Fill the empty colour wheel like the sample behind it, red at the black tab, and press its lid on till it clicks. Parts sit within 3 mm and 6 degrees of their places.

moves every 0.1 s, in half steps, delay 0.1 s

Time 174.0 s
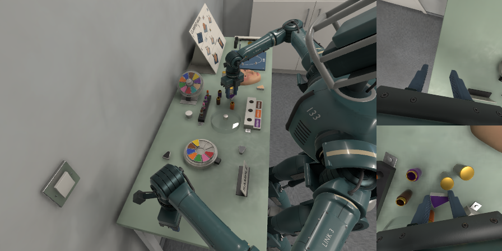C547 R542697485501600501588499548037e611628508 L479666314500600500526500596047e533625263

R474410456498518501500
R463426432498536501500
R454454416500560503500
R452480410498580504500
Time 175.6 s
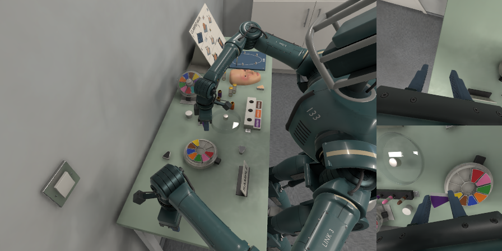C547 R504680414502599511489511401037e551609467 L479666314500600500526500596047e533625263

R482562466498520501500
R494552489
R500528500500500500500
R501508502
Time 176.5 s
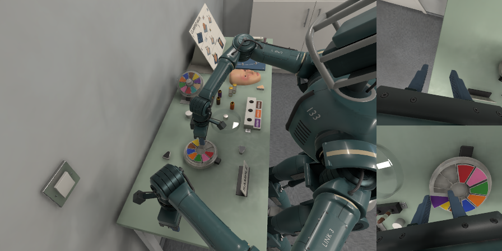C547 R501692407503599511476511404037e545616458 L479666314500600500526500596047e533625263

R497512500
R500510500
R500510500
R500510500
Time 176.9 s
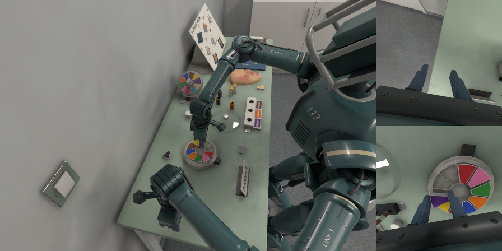C547 R501694407502599511477512403037e544617458 L479666314500600500526500596047e533625263

R500510500
R500512500
R499510498
R499504496
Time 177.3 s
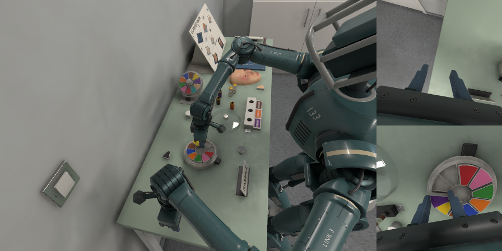C547 R501697407502599511477512403037e544618457 L479666314500600500526500596047e533625263

R499502496493500501500
R499504498487500503500
R498504501485500504500
R498504501485500504500
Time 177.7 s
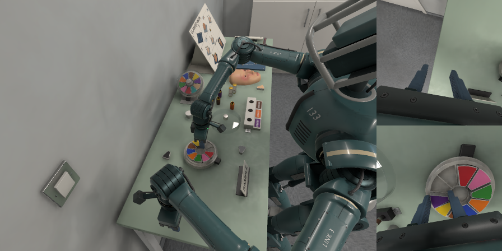C547 R501698407501600505476505403037e545620459 L479666314500600500526500596047e533625263

R500504500490498503500
hold
R499502498500500500500
hold
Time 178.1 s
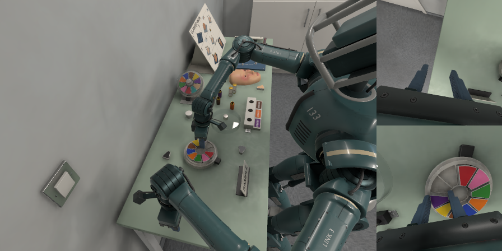C547 R501698407499600499477499403037e546621463 L479666314500600500526500596047e533625263

R500500500
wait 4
R500500500500500500511
hold
hold
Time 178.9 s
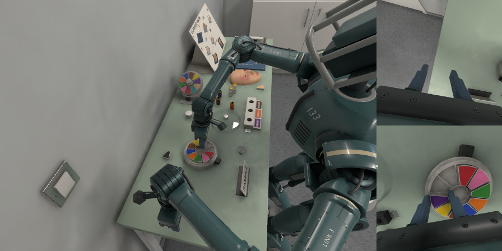C547 R501698407499600499477499403043e546621463 L479666314500600500526500596047e533625263

hold
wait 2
R500480500
R500454503
R513432515500502500500
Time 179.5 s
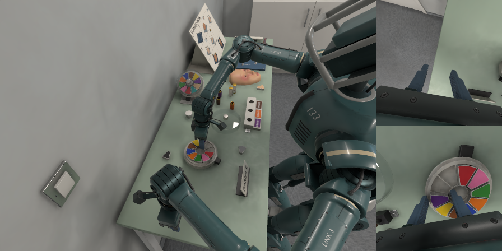C547 R501696407500600499477499403048e546620464 L479666314500600500526500596047e533625263

R528422534500506500500
R551438559499514498500
R569464578499522498500
R581484589499532498500
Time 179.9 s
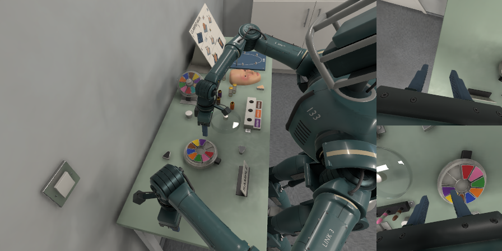C547 R507682415499600499472499404048e554611473 L479666314500600500526500596047e533625263

R582496590500538497500
R582500590500540497500e592494574
R581502592502542499500
R583502592502544499500
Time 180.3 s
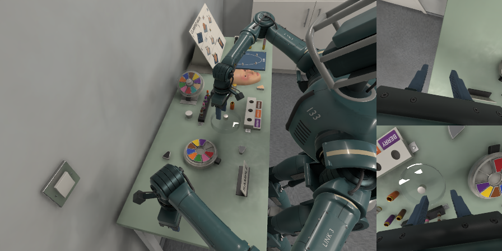C547 R525679435499600499447499415048e573609491 L479666314500600500526500596047e533625263

R582502590500542497500
R582502593500542497500
R581502592502542499500
R582502593502544499500
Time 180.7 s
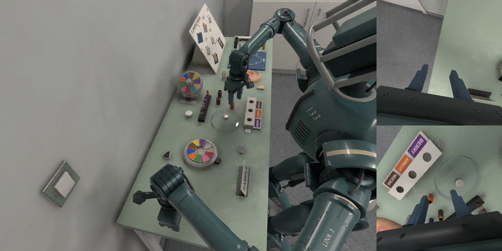C547 R543679455499600499423499437048e599615505 L479666314500600500526500596047e533625263

R582502593500544497500
R582500593500542497500
R581500592502540499500
R581502592503540497500e607582466
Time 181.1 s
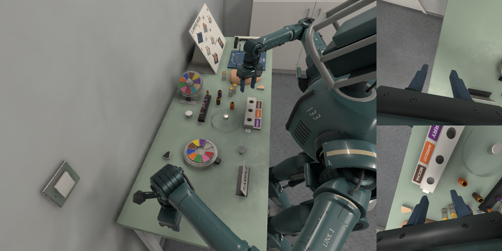C547 R561679476499600499406499465048e630630507 L479666314500600500526500596047e533625263

R579504593502538496500e589572460
R575508588500528497500e582538458
R573514582500520497500e578508459
R552524561503512497500e551494471
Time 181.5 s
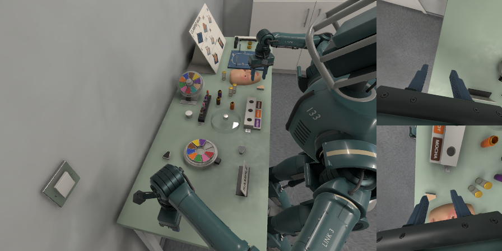C547 R578680495499600499400499492048e651644498 L479666314500600500526500596047e533625263

R528530534e526494484
R511520517
R504508505
hold
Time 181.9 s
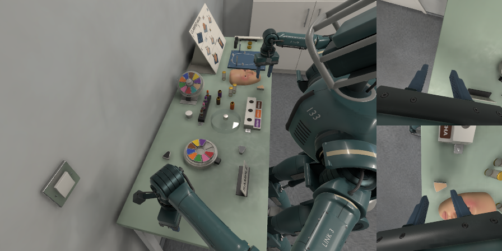C547 R586685504500600500400500497048e659643494 L479666314500600500526500596047e533625263

R500500500
R500502500
R499520498
R497540497
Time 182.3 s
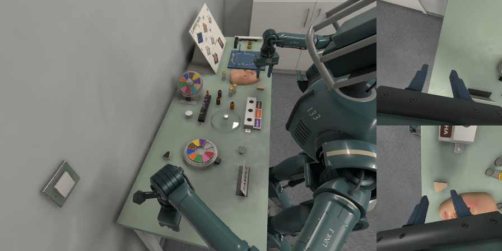C547 R586686504500600500400500497048e659643494 L479666314500600500526500596047e533625263

R497556497
R497562497501502502500e503502497
R499556498
R500544500
